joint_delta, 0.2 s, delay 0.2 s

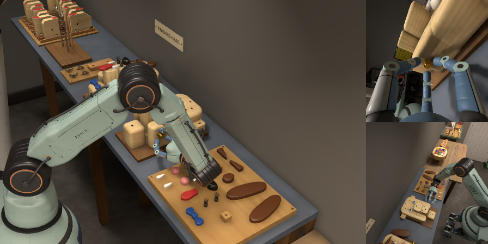R joints 16 41 106 65 93 22, 408 112 61, -14 98 -17, 2 -16 -99, 30, tips 0 -23 146, 20 12 146, -20 12 146. Torso joints 275. Base. Camera -17 -933 957, 35 73 -59, 91 -42 2

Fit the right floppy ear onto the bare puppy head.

R554488441434506544501t500499500i501500500m499500500 B500500500
